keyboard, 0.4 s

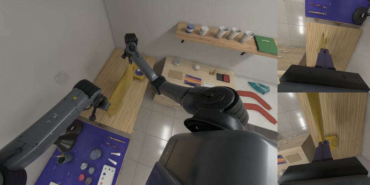R -66 607 575, -6 100 3, -93 -7 36, 5. L -224 606 170, -6 100 3, -93 -7 36, 4. Base. Head -56 65. Camera 1065, 0 90 43, 100 0 0

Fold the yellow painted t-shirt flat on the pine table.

R> d42 f17 s34 i1 e2 j2 x1 L> d31 f17 s29 i1 e2 j2 x3
